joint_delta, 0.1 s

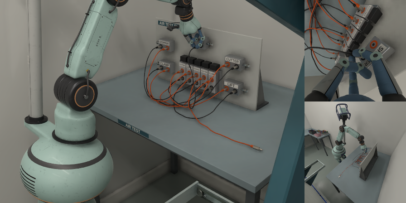R joints 0 16 83 1 48 -4, 601 0 263, 40 1 -92, 92 5 40, 16, tips 0 28 101, 9 -4 141, -9 -5 142. Torso joints 249. Base. Camera -644 -1115 778, 59 68 -43, 74 -67 -4

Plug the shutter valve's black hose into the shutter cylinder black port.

R502495514510461493486t500500498i488505496m513504495 B500500500
